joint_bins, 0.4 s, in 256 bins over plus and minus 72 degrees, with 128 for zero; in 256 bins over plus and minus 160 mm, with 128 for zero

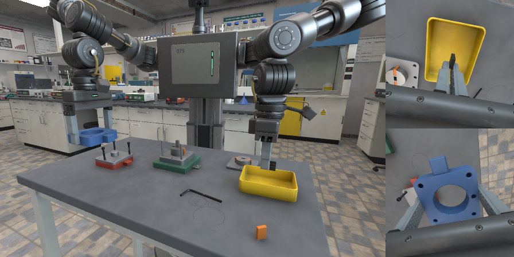R joints 111 16 -122 91 -64 19 -96, 568 -169 130, 0 0 -100, 98 -17 0, 92. L joints 104 38 -119 110 -67 3 60, 494 284 66, 0 0 -100, 99 -17 0, 5. Torso joints 757. Camera 987 234 267, -94 -27 -23, -27 96 0

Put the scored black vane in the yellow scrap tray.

128 128 128 128 128 128 128 189 124 127 127 126 130 125 127 0 128
